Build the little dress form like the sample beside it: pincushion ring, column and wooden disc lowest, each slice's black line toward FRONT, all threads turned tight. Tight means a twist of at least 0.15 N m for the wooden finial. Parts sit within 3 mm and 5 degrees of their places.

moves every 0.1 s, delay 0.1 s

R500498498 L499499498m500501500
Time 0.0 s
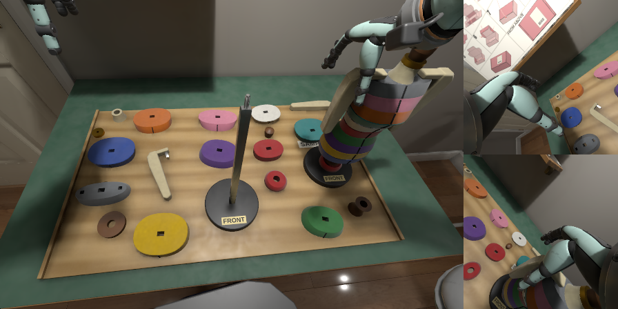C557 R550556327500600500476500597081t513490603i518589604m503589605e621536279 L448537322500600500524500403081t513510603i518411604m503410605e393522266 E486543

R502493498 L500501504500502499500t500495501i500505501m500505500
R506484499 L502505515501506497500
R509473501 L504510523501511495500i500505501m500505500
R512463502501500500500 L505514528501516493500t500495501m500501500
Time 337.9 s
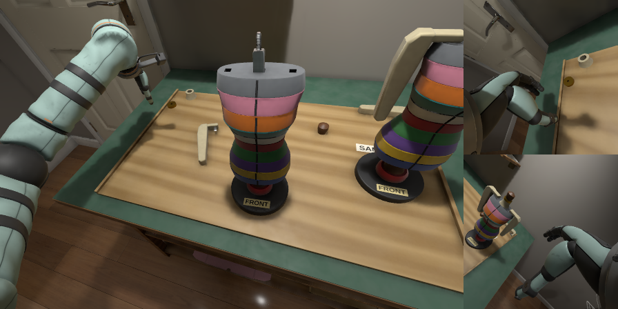C550 R608511263504598517522482596081t513480598i518598599m503599600e620521181 L430586386501600500544500410052t513493604i518429605m503428605e402563302 E518531

L500509500
hold
hold
hold
hold
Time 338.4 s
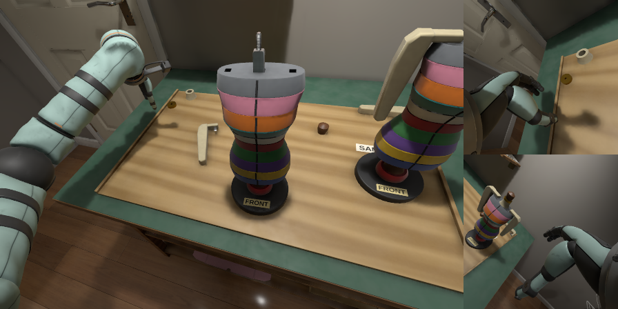C550 R608511263504598517522482596081t513480598i518598599m503599600e620521182 L430590387500600500545500411052t513493604i518429605m503428605e403565303 E518531

hold
L501498498
L502498498
L501498499
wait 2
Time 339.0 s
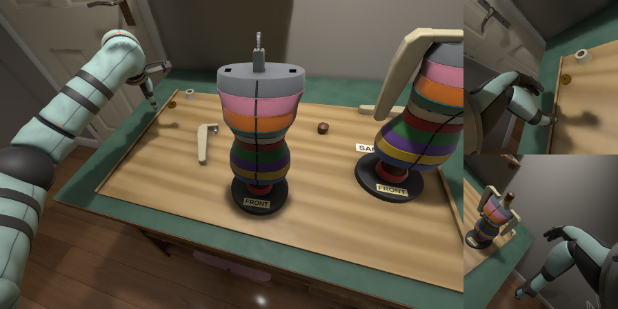C550 R608511263504598517522482596081t513480598i518598599m503599600e620521182 L431590387500600500545500411052t513493604i518429605m503428605e404565303 E518531

B500501499
B499507494
B499518484
B498531472
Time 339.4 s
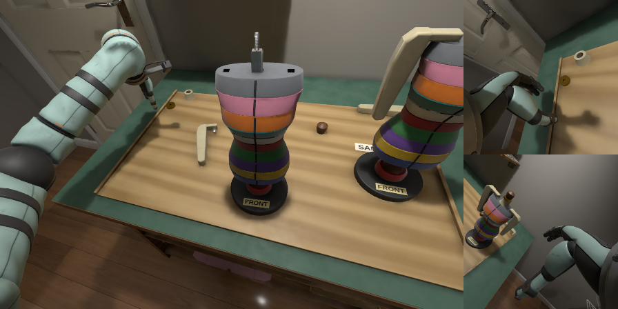C550 R608511263503598517522483596081t513480598i518598599m503599600e620521182 L431589387500600500545500411052t513493604i518429605m503428605e403565302 E518531

B498543461
B498552454
B498558448
B497561445
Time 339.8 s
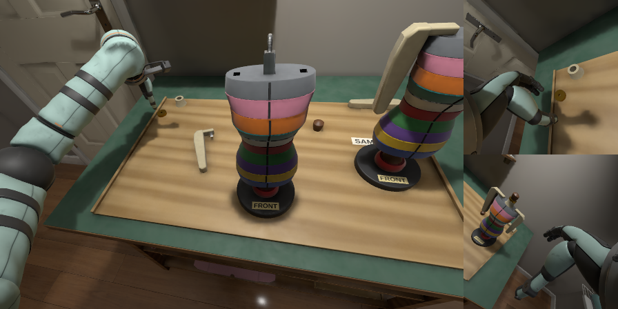C550 R608511263504598517521482596081t513480598i518598599m503599600e620521182 L430590387500600500545500411052t513493604i518429605m503428605e403565303 E518531

B498561445
B498558448
B498552453
B498544461
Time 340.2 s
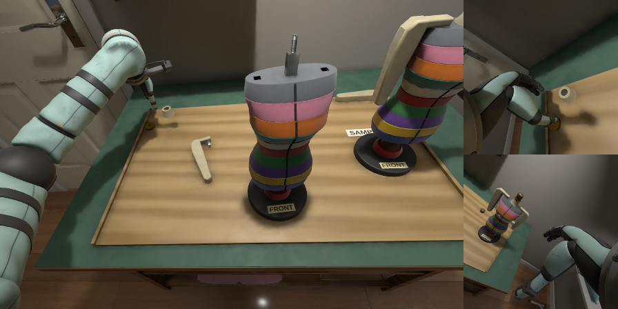C550 R608511263504598517522482596081t513480598i518598599m503599600e621521182 L431590387500600500545500411052t513493604i518429605m503428605e405565303 E518531

B498533471
B499520482
hold
hold
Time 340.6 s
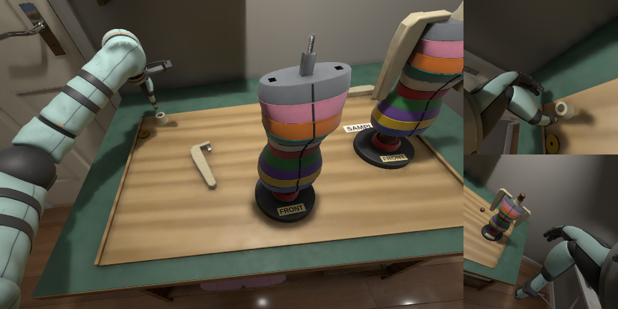C550 R609510263504598517522482596081t513480598i518598599m503599600e622521181 L432590387501600500545500411052t513493604i518429605m503428605e406565302 E518531

hold
hold
hold
hold
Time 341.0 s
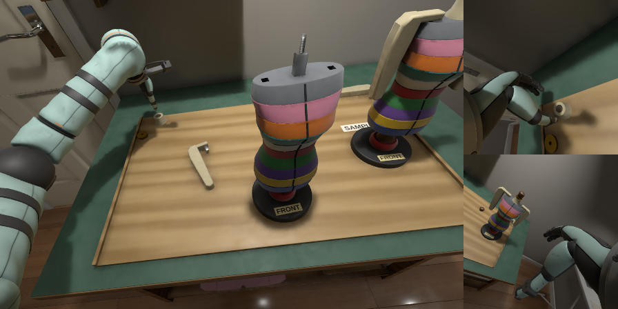C550 R608511263504598517522482596081t513480598i518598599m503599600e620521182 L431590387500600500545500411052t513493604i518429605m503428605e403565303 E518531

hold
hold
hold
hold
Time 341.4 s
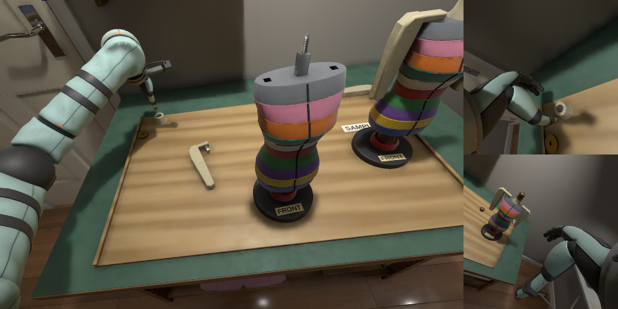C550 R608511263504598517522482596081t513480598i518598599m503599600e620521182 L431590387500600500545500411052t513493604i518429605m503428605e404565303 E518531

L500508499
L500518498
L500524498
L500526499
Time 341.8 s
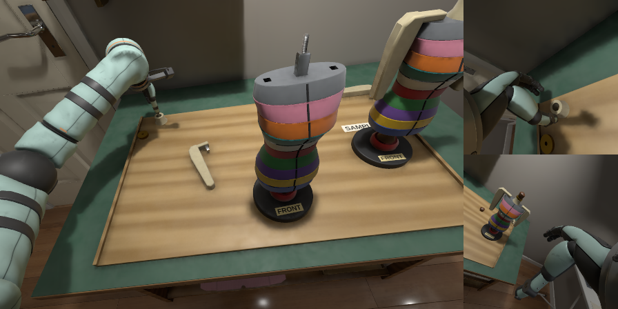C550 R608511263504598517522482596081t513480598i518598599m503599600e620521182 L431595386500600500545500411052t513493604i518429605m503428605e404567302 E518531

L500522499
L499515499
L499507499
hold
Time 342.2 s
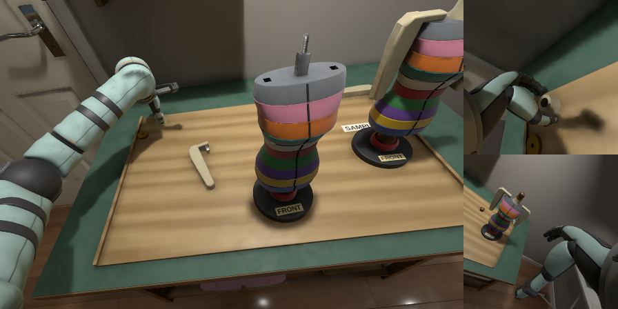C550 R608511263504598517522483596081t513480598i518598599m503599600e620521182 L431604386500600500545500411052t513493604i518429605m503428605e403571301 E518531

hold
hold
L501499498500501500500t500495500i500505500m500505500
hold
L500499499500500501500t500495500i500505500m500505500
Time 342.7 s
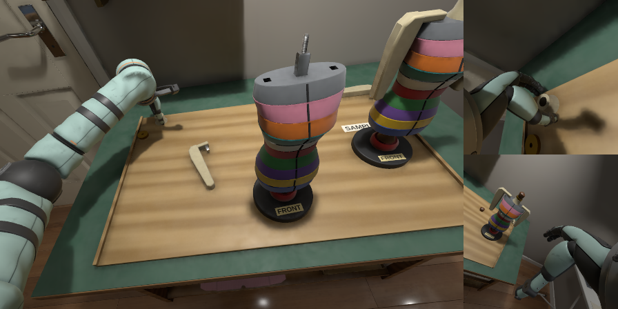C550 R608511263504598517522482596081t513480598i518598599m503599600e620521182 L431605386500600500544500410047t513491604i518431605m503431605e403571301 E518531

Lt500496500i500505500m500505500
L500498499500500500500t500496500i500505500m500505500
Lt500496500i500505500m500505500
Lt500496500i500505500m500505500
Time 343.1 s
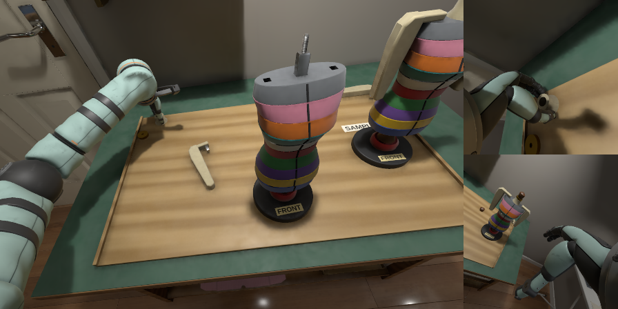C550 R608511263504598517522482596081t513480598i518598599m503599600e620521182 L431605386499600500544500410036t513486604i518437605m503437605e404571301 E518531

Lt500496500i500506500m500505500
Lt500496500i500506500m500505500
Lt500496500i500506500m500505500
Lt500501500i500501500m500505500
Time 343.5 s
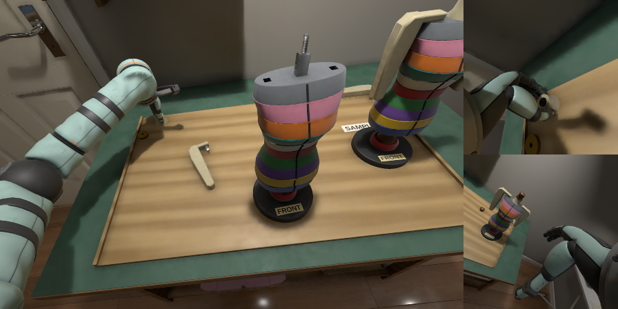C550 R608511263504598517522482596081t513480598i518598599m503599600e620521182 L431605386500600500544500410027t513483605i518443606m503443605e404571301 E518531

Lt500498500i500502500m500501500
Lt500492498i500505498
Lt501486497i499508498m500501499
Lt501484496i499510497m500504498
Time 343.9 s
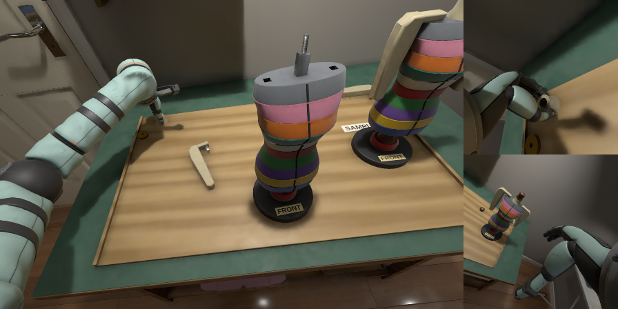C550 R608511263504598517522482596081t513480598i518598599m503599600e620521182 L431605386500600500544500410026t513482604i518444606m503444606e404571301 E518531

Lt501488498i499508498
Lt501490498
hold
Lm500503499
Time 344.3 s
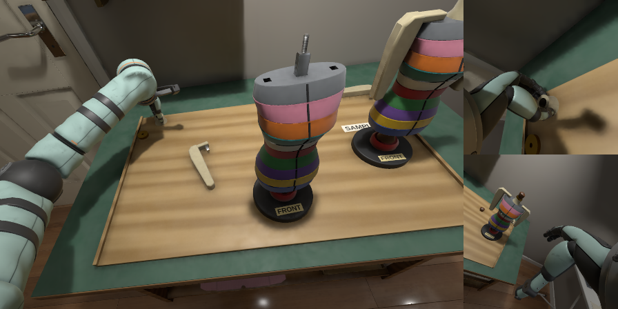C550 R608511263504598517522482596081t513480598i518598599m503599600e620521182 L431605386500600500544500410025t513481604i517445605m503444605e404571301 E518531

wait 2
L499487498
L502475498500501500500
L513469495500505500500
L525466492500509500500
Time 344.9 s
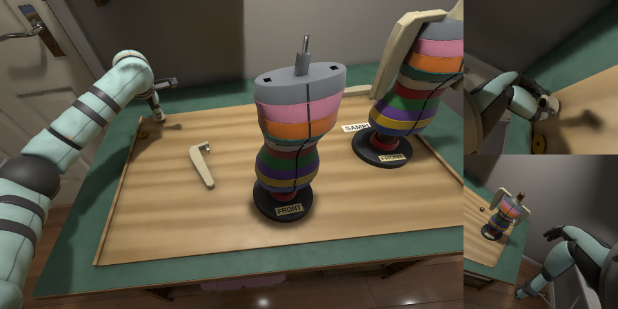C550 R608511263504598517522482596081t513480598i518598599m503599600e620521182 L433598386500600500543500410025t513481604i517445605m503444605e404569301 E518531

L534463487500513500500
L539461483500515500500
L540460480500516500500t501488498i500508498m501504499
L540461479499516499500t501487498i500509498
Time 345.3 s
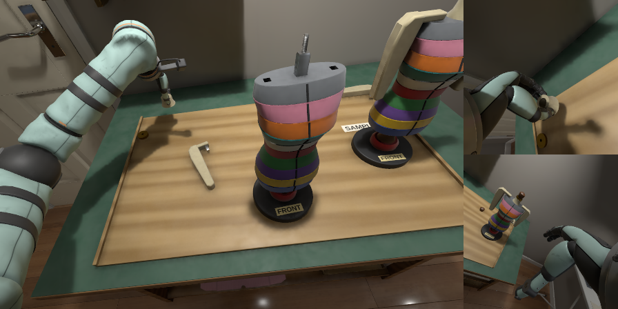C550 R608511263504598517522483596081t513480598i518598599m503599600e620521182 L448583380499600500524501403025t513481604i517445605m503444605e406565304 E518531

L539461477499516499500t501485497i500510497
L538461475500516500500m500505498
L537460473500517500500
L536460472499517499500
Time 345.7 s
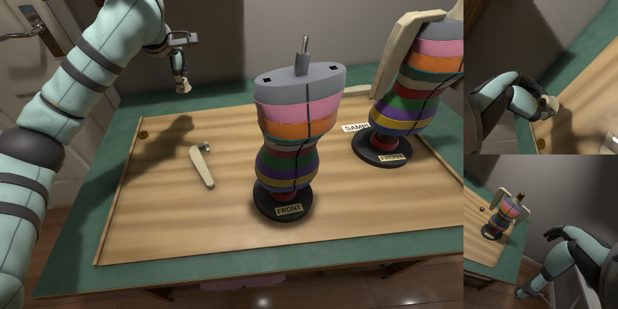C550 R608511263504598517522483596081t513480598i518598599m503599600e620521182 L463568371499600500503500400024t512481605i518445606m504444605e410558307 E518531

L534460471499516499500
L533460470500516499500
L533459470500516500500
L532459469499516500500
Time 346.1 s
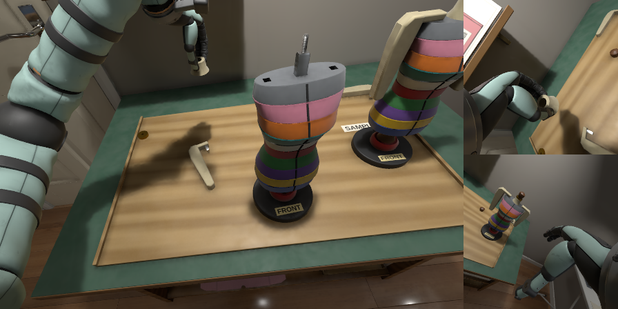C550 R608511263504598517522483596081t513480598i518598599m503599600e620521182 L480549358500600501475501403024t512481605i518445605m504444605e416549310 E518531

L531460467499517499500
L530460466500517499500t503485496
L529460466500517499500e525476502
L529461465499517499500e527477501
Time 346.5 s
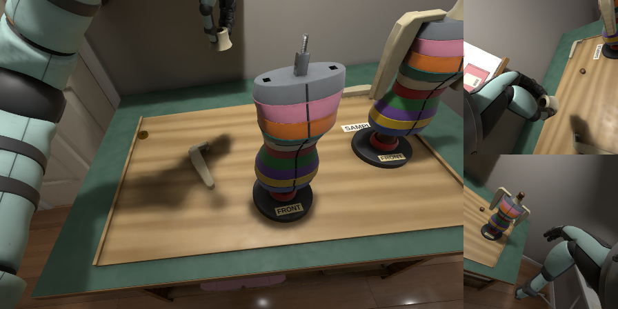C550 R608511263504598517522483596081t513480598i518598599m503599600e620521182 L492534345500600501455500411024t512481605i518445605m504444605e424536312 E518531

L529464463499517500500t502488497i499508498m500504499e526478499
L528468460500518500500t501486497i499509498
L528473459500519499500i499510497
L527480459499518499500
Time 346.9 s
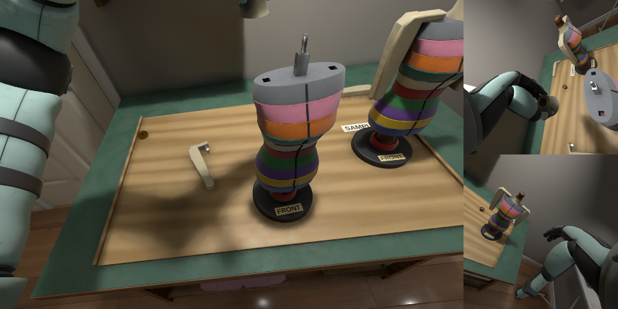C550 R608511263504598517522483596081t513480598i518598599m503599600e620521182 L507518327500600500430500428024t513481604i518445606m503444605e435525311 E518531

L522489463499516499500m500505498
L517497469500513499500e518503501
L510505482500508500500
L503510493t501490498i500507498m500503499
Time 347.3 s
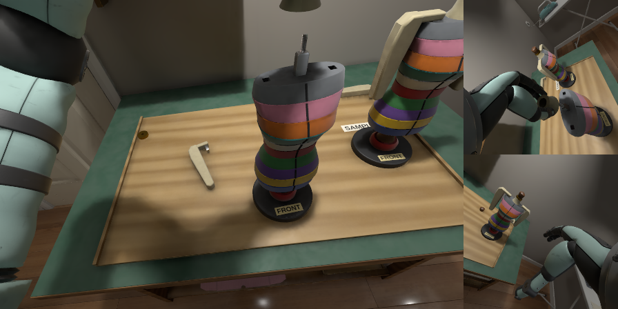C550 R608511263504598517522483596081t513480598i518598599m503599600e620521182 L516514312500600500416500446024t513481605i518445606m503445605e444521310 E518531

L499506498499501499500
L498501499
hold
hold
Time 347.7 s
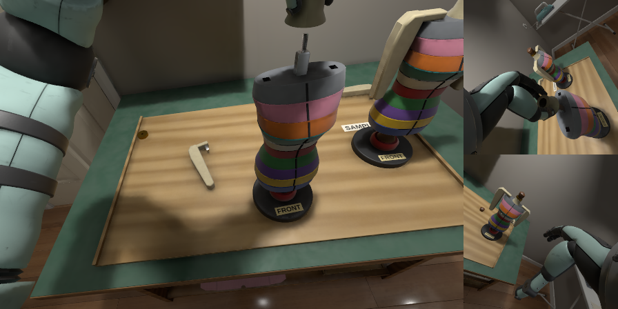C550 R608511263504598517522482596081t513480598i518598599m503599600e620521182 L517517311500600499415500447024t513482605i518445606m503444605e444523311 E518531

hold
hold
L497499500
hold
hold
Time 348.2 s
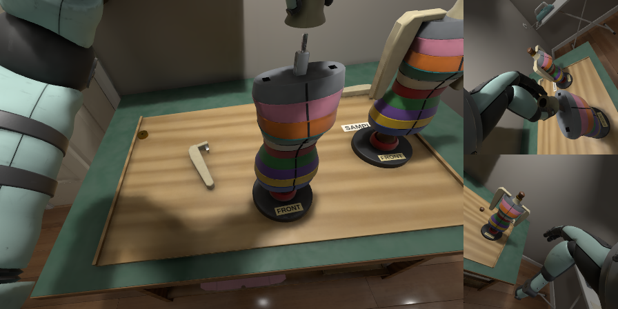C550 R608511263504598517522482596081t513480598i518598599m503599600e620521182 L517517311500600499415500447024t513482605i518445606m503444605e444523311 E518531

hold
L501504500
L502509501
L501511500
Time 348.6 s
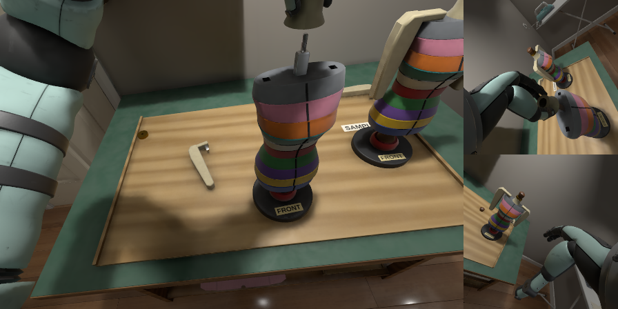C550 R608511263504598517522482596081t513480598i518598599m503599600e620521182 L517517312500600499415500447024t513482605i518445606m503444605e444524311 E518531

L499511499
L498506499
hold
hold
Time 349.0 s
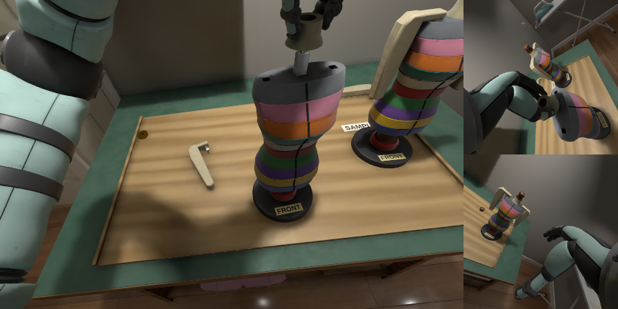C550 R608511263504598517522483596081t513480598i518598599m503599600e620521182 L518523312500600499415500447024t513482605i518445606m503444605e444528312 E518531

hold
hold
L499503500499500499500
L499508500
L499512499499500500500
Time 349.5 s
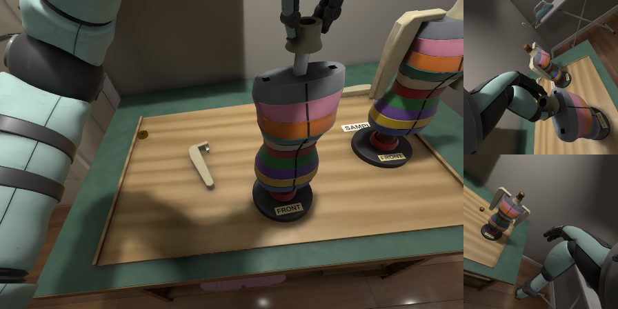C550 R608511263504598517522482596081t513480598i518598599m503599600e620521182 L518524312501600498415500447024t513482605i518445606m503444605e444529312 E518531

L499514499e501516503
L498513499
L498511499
L499506499
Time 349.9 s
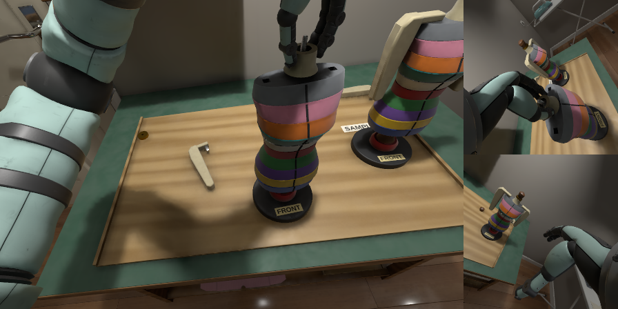C550 R608511263504598517522482596081t513480598i518598599m503599600e620521182 L518531312501600498415500447024t513482605i518445606m503444605e443534314 E518531

L499501499
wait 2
Lt501494499i499503499m500501500
L498498500t500499500i500501500m500501500
Lt500501500i500499500m500499500
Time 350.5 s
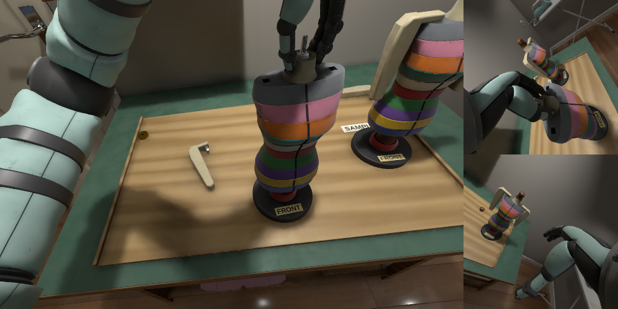C550 R608511263504598517522482596081t513480598i518598599m503599600e620521182 L518532312501600498415500447025t513482605i518445606m503444605e443536314 E518531

L499498499t500502500i500499500m500498500
L499497499t500502500i500498500m500497500
L499496499t500503500i500497500m500497500
L498491499t500507500i500490500m500491500
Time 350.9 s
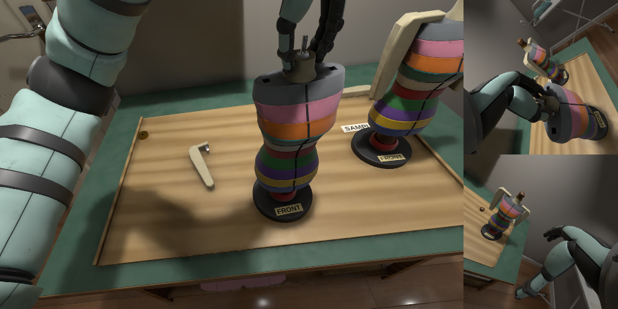C550 R608511263504598517522482596081t513480598i518598599m503599600e620521182 L518532312501600498415499447029t513484605i518443606m503442605e443535314 E518531

L498485499t500508500i500488500m500489500
L498480499t500505500
L498478499
L499482500e506492498
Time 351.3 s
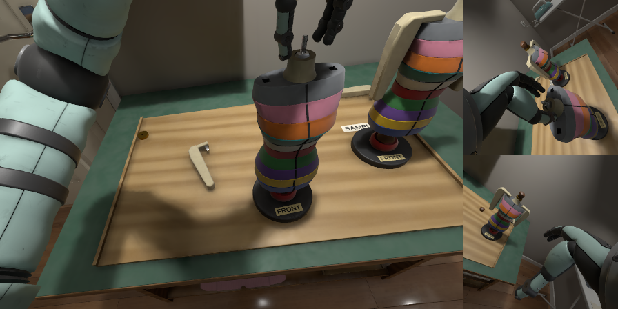C550 R608511263504598517522482596081t513480598i518598599m503599600e620521182 L518526312501600498415499447047t513491605i518432606m503432605e443531313 E518531

L499487500
hold
L498497499
hold
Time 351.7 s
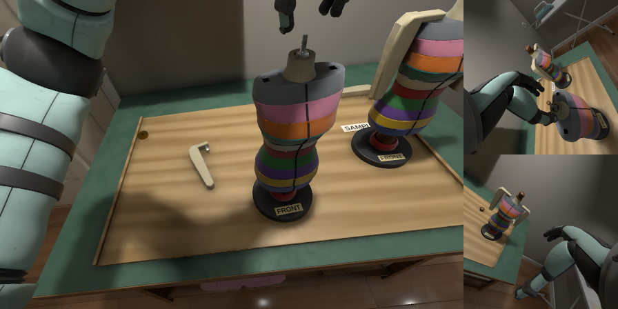C550 R608511263504598517522482596081t513480598i518598599m503599600e620521182 L518521312501600498415499447049t513492605i518430606m503430605e445527312 E518531

hold
hold
hold
L492499509500498500500t500498500i499501500m501501500
L483500519500495500500t500493499i499504499m501503499
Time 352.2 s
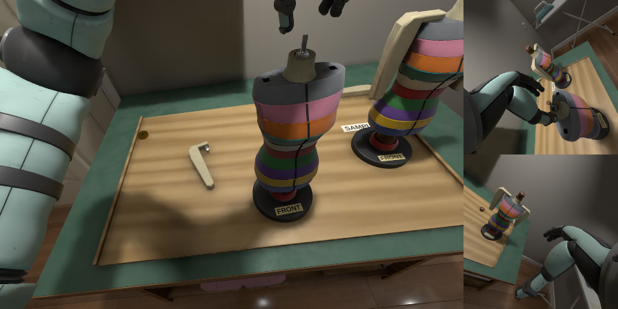C550 R608511263504598517522482596081t513480598i518598599m503599600e620521182 L518520312501600498415499447049t513492605i518430606m503430605e445527312 E518531

L475501528500492500500t500498500i500501500m500501500
L469502535501489500500e480512502
L464504540501488500500t500502500
L460507542501487500500
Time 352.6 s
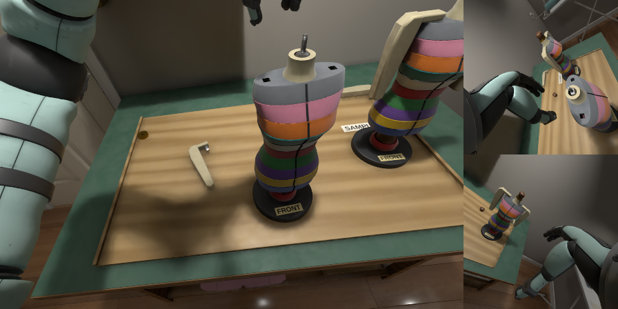C550 R608511263504598517522482596081t513480598i518598599m503599600e620521182 L508521324501600498422500437044t513489605i518432606m503432605e437529313 E518531

L458509541501486500500t500501500e475515499
L457512540501486500500e478518499
L456516537500485501500e478520498
L455520535500485501500e478521497
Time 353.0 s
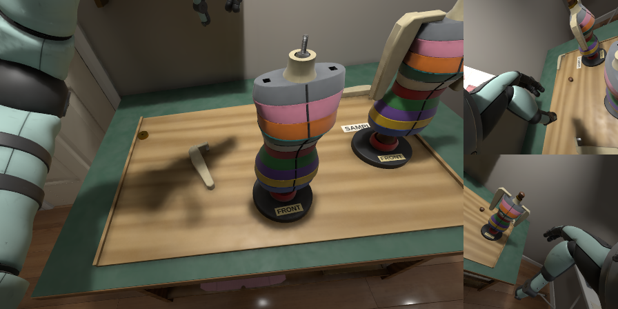C550 R608511263504598517522482596081t513480598i518598599m503599600e620521182 L491526343502600499436500423046t512490604i518431606m503431605e426535312 E518531

L454522532501486501500e479523496
L454524529501487501500e480524495
L454527526501487500500e480525494
L453530523501487500500e479526492
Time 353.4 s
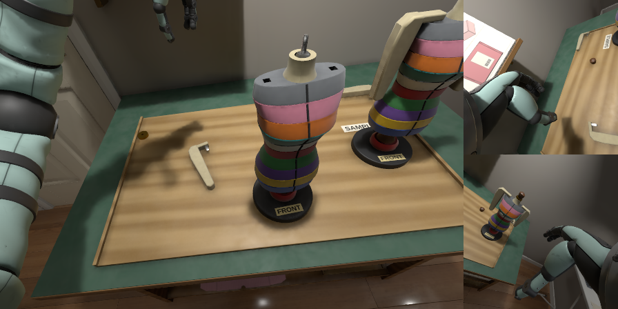C550 R608511263504598517522482596081t513480598i518598599m503599600e620521181 L474535356501600499452500412046t512490605i518431606m503431605e416545310 E518531

L453533520500488501500e479526490
L454534517500488501500e481526489
L456536514501489501500
L457539511501490501500
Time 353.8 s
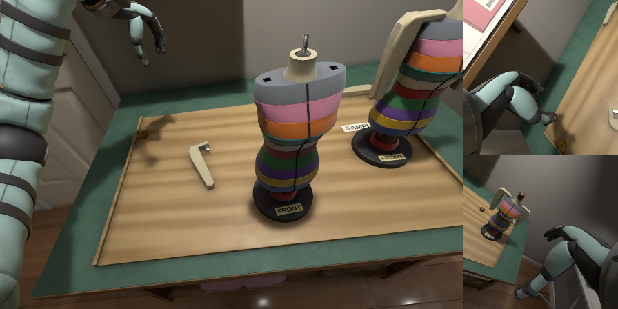C550 R608511263504598517522482596081t513480598i518598599m503599600e620521181 L451551367501600499472500404046t512490605i518431606m503431605e406556305 E518531

L459542507500491501500
L461543504500492501500e484529482
L465544502500493501500e487530481
L470544499500493500500e489528481
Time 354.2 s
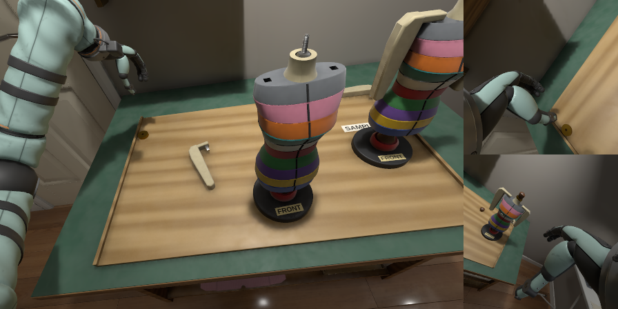C550 R608511263504598517522482596081t513480598i518598599m503599600e620521182 L433570372501600500485500401046t512490605i518431606m503431605e397568297 E518531

L476539497500494500500
L483532496500496501500
L490524496500497501500
L495518497
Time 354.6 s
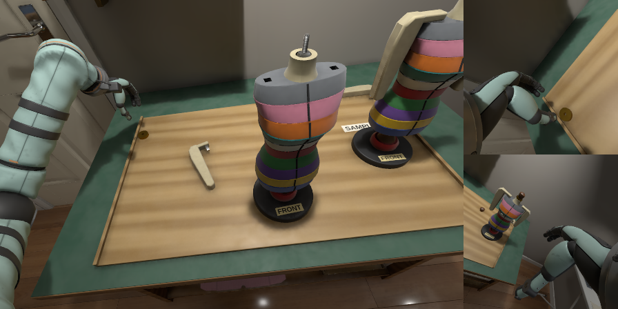C550 R608511263504598517522482596081t513480598i518598599m503599600e620521182 L422586371501600500493500400046t512490605i518431606m503431605e392578289 E518531

L498509498
hold
hold
hold
hold
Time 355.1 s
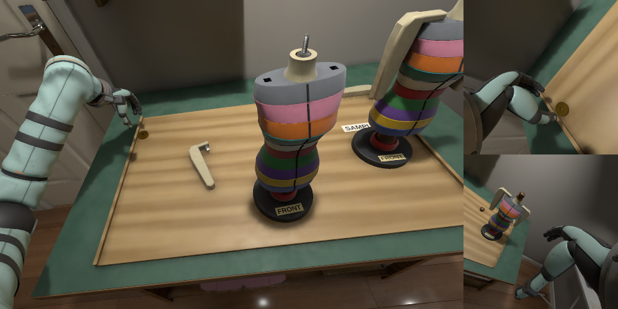C550 R608511263504598517522482596081t513480598i518598599m503599600e620521182 L420593371500600500495500400046t512490605i518431606m503431605e391581287 E518531

hold
L501498498
hold
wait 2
L500509499
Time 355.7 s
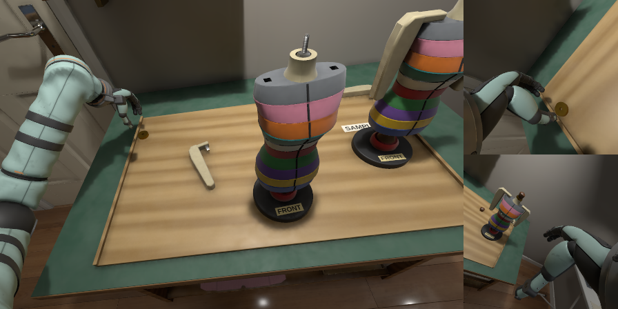C550 R608511263504598517522482596081t513480598i518598599m503599600e620521182 L421593370500600500495500400046t512490605i518431606m503431605e391581287 E518531

L500520499
L499521499
L499517499
L500509499501500500500
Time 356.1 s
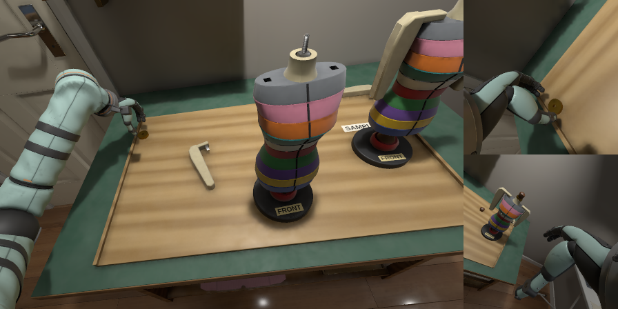C550 R608511263504598517522483596081t513480598i518598599m503599600e620521182 L421601370500600500495500400046t512490605i518431606m503431605e391584285 E518531

hold
hold
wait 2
L499501499
L499503499
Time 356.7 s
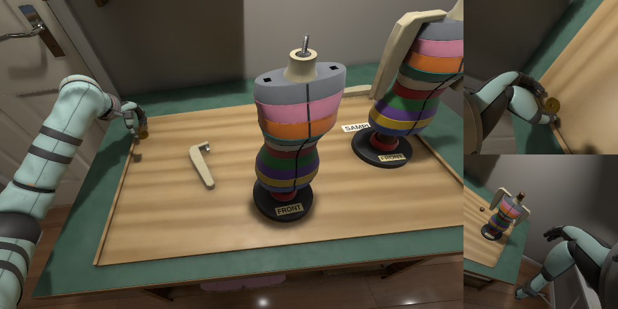C550 R608511263504598517522482596081t513480598i518598599m503599600e620521182 L421602370500600501495501400046t512490605i518431606m503431605e391586284 E518531

L500504499
L500504499
L500504499
L500504499
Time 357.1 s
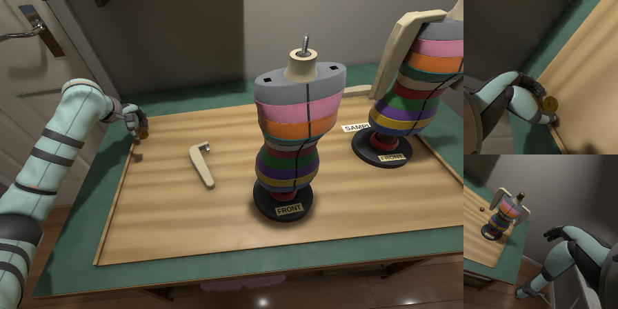C550 R608511263504598517522482596081t513480598i518598599m503599600e620521182 L421604370500600501495501400046t512490605i518431606m503431605e391587283 E518531

L500504499499499500500
L500504499
L500503499
hold
